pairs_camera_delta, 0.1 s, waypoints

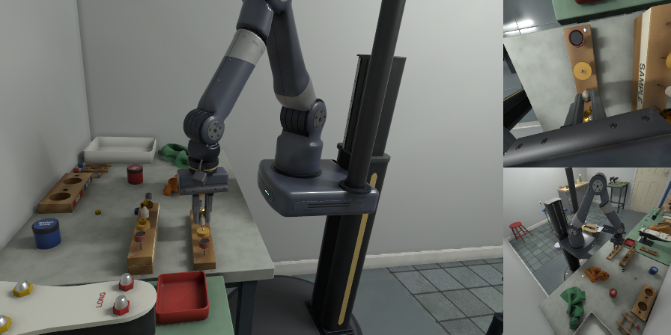R -121 120 747, -8 93 35, -93 5 -35, 16. Base. Camera 1242, 8 -94 -35

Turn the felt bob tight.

position x=+0 y=+1 z=-2 rotation rx=-0.2 ry=-0.1 rz=+0.0 grip=+10 | base forward=+0 left=+0 turn_left=+0.0
